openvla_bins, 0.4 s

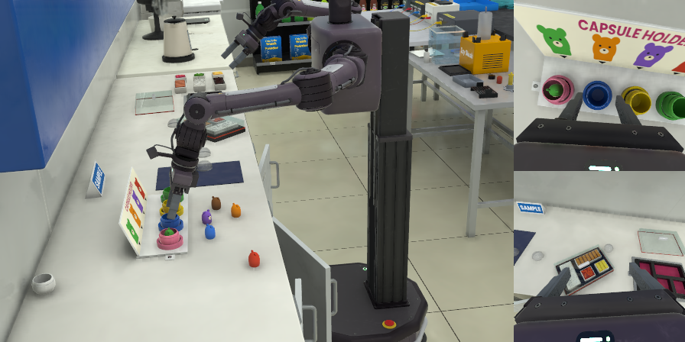R -105 -416 2437, -70 70 14, -29 -46 84, 110. L -225 99 1714, -29 90 32, -16 -37 91, 61. Base. Camera 1664, -6 -92 -39

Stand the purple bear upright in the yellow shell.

128 128 128 128 128 128 255 152 107 128 131 179 148 85 128 128 128
